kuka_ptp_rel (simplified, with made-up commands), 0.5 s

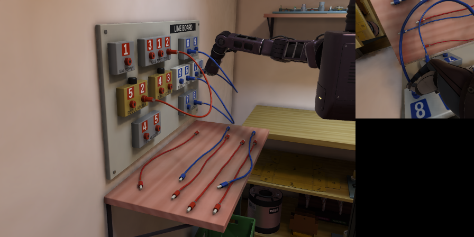R joints 73 70 -60 58 64 -71 -120, 501 -636 280, 42 -80 -42, 8 50 -86, 0, tips 17 32 104, 14 47 106, 6 38 53, -8 35 48, -18 34 44. Torso joints 823. Base. Camera 297 963 547, 21 -93 -30, -98 -22 0

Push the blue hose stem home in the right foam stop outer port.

PTP_REL {A1 0.80, A2 -1.27, A3 0.01, A4 -1.87, A5 -0.49, A6 -0.16, A7 -0.79}
SET_base({forward 0.0, left -0.1, turn_left 0.05})
